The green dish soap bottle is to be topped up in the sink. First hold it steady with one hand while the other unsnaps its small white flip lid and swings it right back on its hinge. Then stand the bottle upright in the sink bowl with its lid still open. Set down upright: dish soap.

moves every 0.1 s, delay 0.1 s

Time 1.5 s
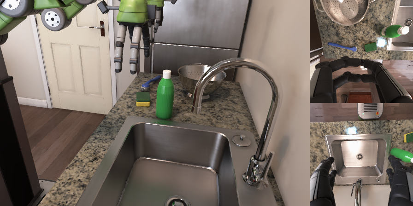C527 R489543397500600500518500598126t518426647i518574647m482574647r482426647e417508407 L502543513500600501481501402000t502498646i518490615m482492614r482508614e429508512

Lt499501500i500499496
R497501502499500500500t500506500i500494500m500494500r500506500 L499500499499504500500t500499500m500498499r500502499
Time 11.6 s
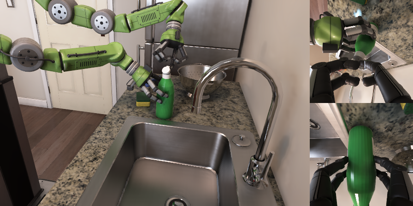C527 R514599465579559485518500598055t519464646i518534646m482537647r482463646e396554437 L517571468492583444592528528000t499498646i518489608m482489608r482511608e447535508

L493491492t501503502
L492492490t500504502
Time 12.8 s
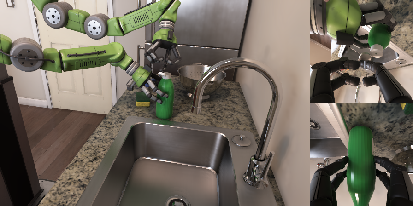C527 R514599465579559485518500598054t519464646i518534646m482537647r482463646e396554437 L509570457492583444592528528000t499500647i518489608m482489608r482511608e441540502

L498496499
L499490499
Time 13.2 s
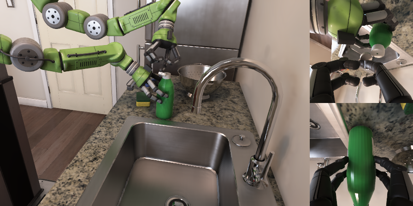C527 R514599465579559485518500598054t519464646i518534646m482537647r482463646e396554437 L509569457492583444592528528000t500500647i518489608m482489608r482511608e441540502

L500471508
L500475508
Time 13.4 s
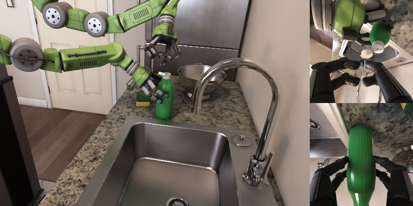C527 R514599465579559485518500598054t519464646i518534646m482537647r482463646e396554437 L509563458492583444592528528000t500500647i518489608m482489608r482511608e442537503

L499485505
hold
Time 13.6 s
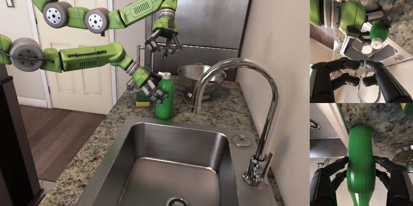C527 R514599465579559485518500598054t519464646i518534646m482537647r482463646e396554437 L510558460492583444592528528000t500500647i518489608m482489608r482511608e443533504

hold
hold
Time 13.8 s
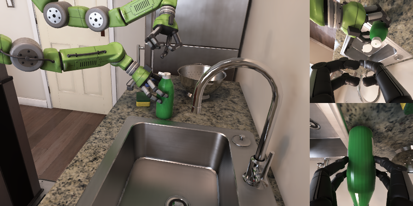C527 R514599465579559485518500598054t519464646i518534646m482537647r482463646e396554437 L510557461492583444592528528000t500500647i518489608m482489608r482511608e443532504

hold
hold
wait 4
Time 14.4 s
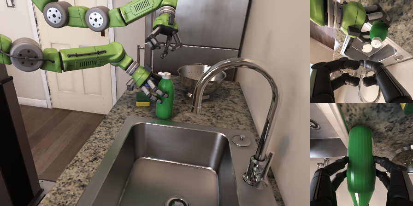C527 R514599465579559485518500598053t519465646i518534646m482537647r482463646e396554437 L510557460492583444592528528000t500500647i518489608m482489608r482511608e443532504

hold
Rt500511498
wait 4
Ri500485497m500484497r500516497
R500499499 L499499500
R500494498 L501499506500499500500
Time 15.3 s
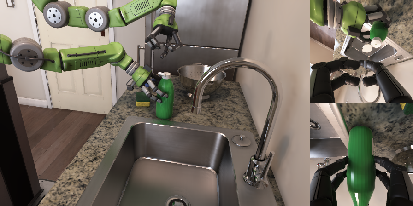C527 R514599465579559485519500598052t519466646i518534646m482536647r482463646e396554437 L509557460492583444592528528000t500500647i518489608m482489608r482511608e443533504

R501486495501501499500 L504499514500497500500
R505476488501503499500t500510498r500517497 L507499526500494500500e503501513
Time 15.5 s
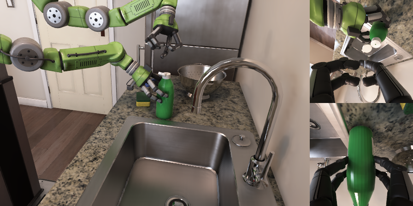C527 R514598464579559485519500598051t519467646i518534646m482536647r482463646e396554437 L510557461492583444592528528000t500500647i518489608m482489608r482511608e443532504

R508469480500507500500i500484497 L509498536501492500500e504501518
R512472467500510500500 L508498540500492500500e503501520
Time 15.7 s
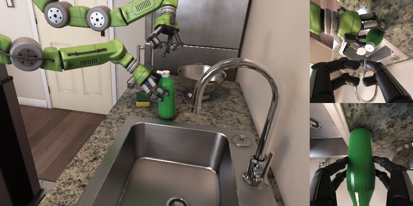C527 R515595462579559484520499598051t519467646i518534646m482536647r482463646e397553436 L512557466494583444591528532000t500500647i518489608m482489608r482511608e443533507

R516478456500513500500 L507498540500492500500e502500520
R519489450500513500500 L505499532500493500500
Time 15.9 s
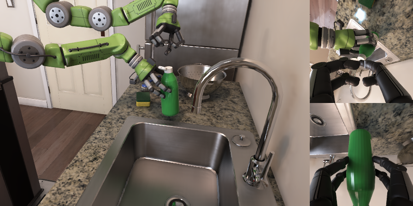C527 R517589456577560479527500596050t519467646i518533646m482536647r482464646e399551435 L514557474497583444589528537000t500500647i518489608m482489608r482511608e444533511

R520497448500511500500m500484497 L503499521501495500500
R520507447500508501500m500484497 L501499509
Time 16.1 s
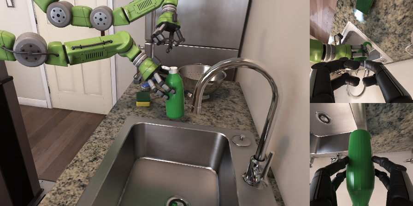C527 R522587446575560472536500593050t519467646i518533646m482536647r482464646e403549434 L516557482500582443586528541000t500500647i518489608m482489608r482511608e444533515

R519511448500505501500e519493485 L499499502
R518516450
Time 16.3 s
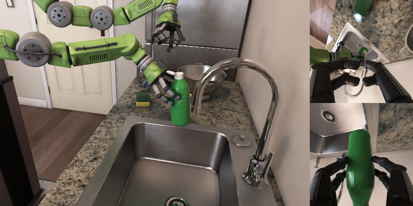C527 R526589436572561467541500591050t519467646i518533646m482536647r482464646e407548431 L517557485501583444586528543000t500500647i518489608m482489608r482511608e444533516

R516520452
R513521459
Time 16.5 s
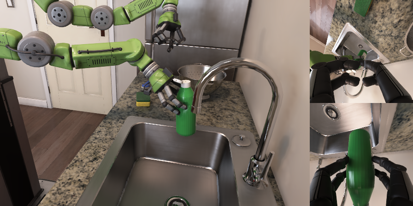C527 R531592425571561466543500590050t519467646i518533646m482536647r482464646e410547428 L517557484501583444586528543000t500500647i518489608m482489608r482511608e444533516

R510520468
R507516478
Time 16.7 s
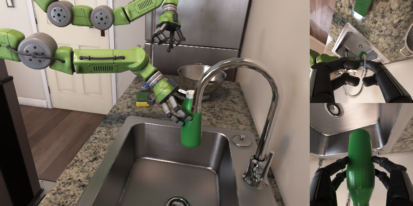C527 R534597416571561466543500590050t519467646i518532646m482536647r482464646e413547424 L517557484501583444586528543000t500500647i518489608m482489608r482511608e444533516

R504511486
R501504493
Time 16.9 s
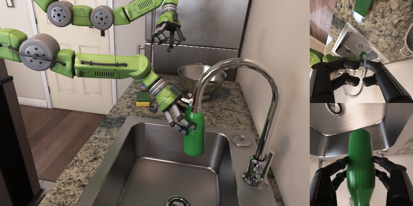C527 R536601411571561466543500590049t519467646i518532646m482536647r482464646e415548422 L517557485501583444586528543000t500500647i518489608m482489608r482511608e444533516

R498500498
Ri500486498
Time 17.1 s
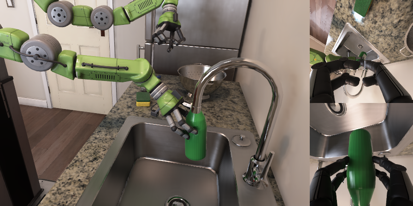C527 R537603409571561466543500590049t519467646i518532646m482536647r482464646e416548422 L517557485501583444586528543000t500500647i518489608m482489608r482511608e444533516

hold
hold
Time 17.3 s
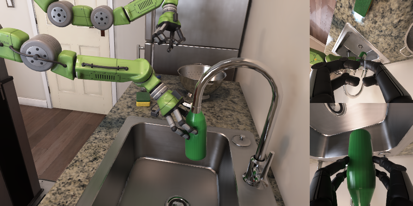C527 R537603409571561466543500590049t519467646i518532646m482536647r482464646e416548422 L517557485501583444586528543000t500500647i518489608m482489608r482511608e444533516

Rt499511498
hold
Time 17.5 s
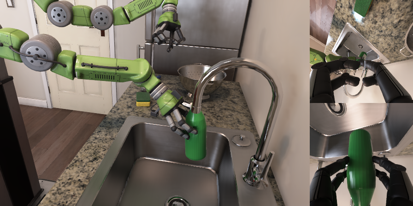C527 R537603409572561466543500590049t519467646i518532646m482535647r482464646e416548422 L517557485501583444586528543000t500500647i518489608m482489608r482511608e444533516

R497497500
Ri500485497
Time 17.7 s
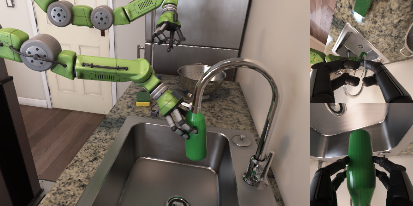C527 R537603409571561466543500590049t519467646i518532646m482535647r482465646e416548422 L517557485501583444586528543000t500500647i518489608m482489608r482511608e444533516

Rr500515497 L497498500
R498497500m500484497
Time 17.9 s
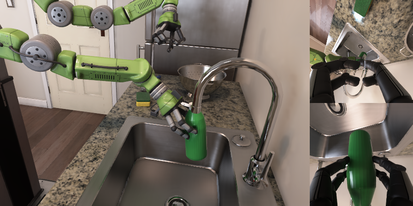C527 R536603409571561466543500590049t519467646i518532646m482535647r482465646e416548422 L517557485501583444586528543000t500500647i518489608m482489608r482511608e444533516

hold
hold
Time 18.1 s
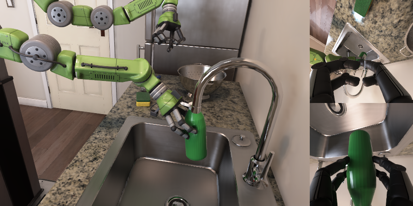C527 R536603409571561466543500590049t519467646i518532646m482535647r482465646e416548422 L517557485501583444586528543000t500500647i518489608m482489608r482511608e444533516

hold
R498500500 L497501499
R498505500e503504500 L497506499e502509500
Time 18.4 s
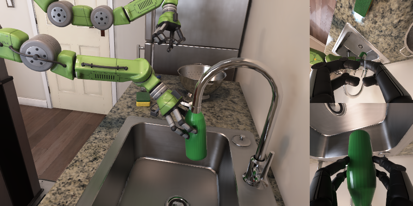C527 R537603410571561466543500590049t519467646i518532646m482535647r482465646e416548422 L517557485501583444586528543000t500500647i518489608m482489608r482511608e444533516

R497512499e502512500 L497513500e502516500
R497519499e502518500 L498519500e502520500
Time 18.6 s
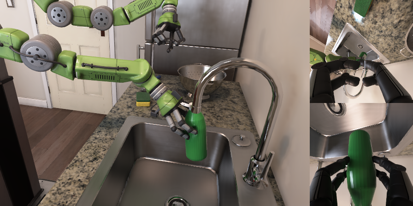C527 R537604410572561466543500590049t519467646i518532646m482535647r482465646e416548422 L517558485501583444586528543000t500500647i518489608m482489608r482511608e444534516

R498522499e503520500 L499523499e501522500
R499524500e504521500 L498525499e501524500
